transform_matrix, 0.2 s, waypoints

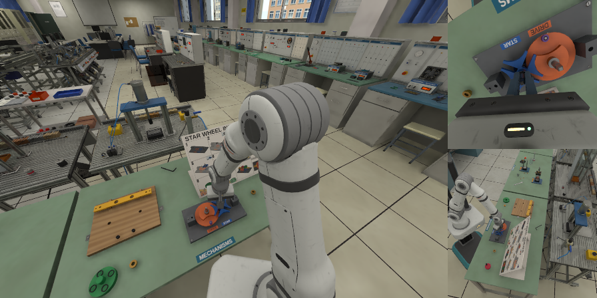R 365 224 67, 0 1 -100, -25 97 1, 11. Base. Camera 5 160 716, 75 10 -65, 13 -99 0
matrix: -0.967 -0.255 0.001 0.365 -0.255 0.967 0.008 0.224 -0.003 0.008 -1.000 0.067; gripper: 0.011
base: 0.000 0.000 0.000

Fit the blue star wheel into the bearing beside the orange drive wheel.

matrix: -0.967 -0.254 -0.007 0.365 -0.254 0.967 0.006 0.223 0.005 0.007 -1.000 0.057; gripper: 0.000
